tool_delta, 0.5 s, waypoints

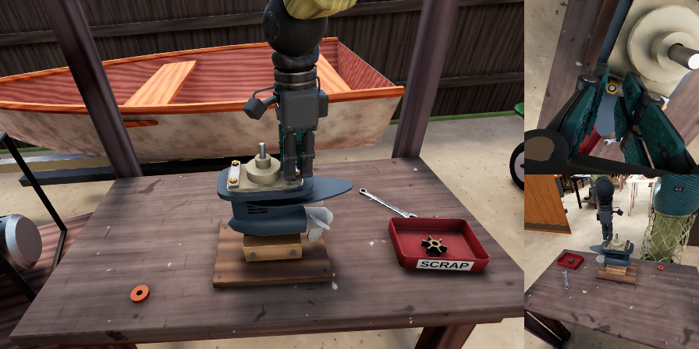R 40 288 446, 0 100 0, -13 0 99, 18. Base. Camera 553, -4 56 83, 100 7 0

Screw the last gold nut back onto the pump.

R502501509500500391500 B500500500
